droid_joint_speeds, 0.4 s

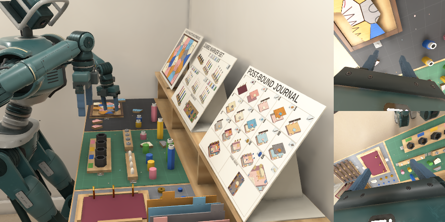R joints 111 81 -83 127 -71 109 -131, 311 -331 290, 1 0 -100, 0 100 0, 110. L joints 92 89 -115 137 -113 72 116, 297 337 68, 11 3 -99, 90 -43 9, 59. Torso joints 391. Base. Camera 550 -1457 652, 2 95 -31, 100 -1 2

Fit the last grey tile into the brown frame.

[0.09, 0.00, -0.08, 0.00, 0.01, 0.00, 0.00, 0.00, 0.15, -1.03, 0.08, -0.28, 0.20, 0.22, 0.57, 0.47, -0.003, 0.000, 0.000, 0.000]
